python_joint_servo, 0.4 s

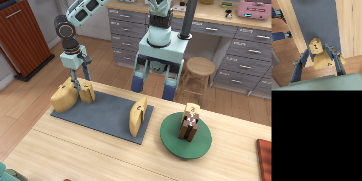R joints 2 35 -34 93 23 59 43, 497 -233 141, 0 0 -100, 100 6 0, 69. Torso joints 385. Base. Camera 933 223 715, -62 -26 -74, -38 92 0
arm.servo_j([0.038, 0.615, -0.596, 1.630, 0.395, 1.021, 0.753])
arm.gripper.move(0.069)
torso.move(0.385)
base.move(0.000, 0.000, 0.000)

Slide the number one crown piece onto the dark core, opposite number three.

arm.servo_j([0.055, 0.657, -0.571, 1.666, 0.424, 0.941, 0.728])
